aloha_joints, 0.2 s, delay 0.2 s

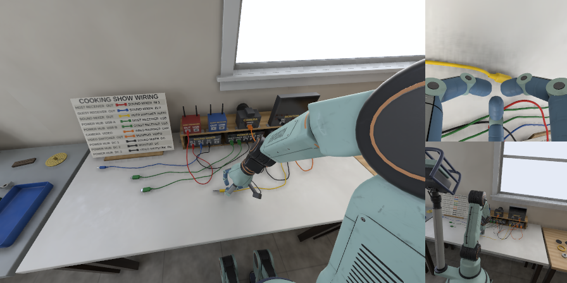R joints 0 6 131 40 36 -117, 336 93 31, 4 38 -92, 10 92 38, 13, tips 0 -15 133, 12 7 133, -13 8 133. Torso joints 164. Base. Head -8 45. Camera 61 199 596, 70 -10 -71, -14 -99 0
[0.006, 0.107, 2.281, 0.695, 0.634, -2.050, 0.09, 0.000, -0.015, 0.133, 0.012, 0.007, 0.133, -0.013, 0.008, 0.133, 0.164, 0.000, 0.000, 0.000, -0.139, 0.786]

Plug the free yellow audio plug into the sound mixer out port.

[0.008, 0.130, 2.284, 0.726, 0.626, -2.101, 0.09, 0.000, -0.015, 0.133, 0.013, 0.008, 0.133, -0.013, 0.008, 0.133, 0.164, 0.000, 0.000, 0.000, -0.139, 0.788]
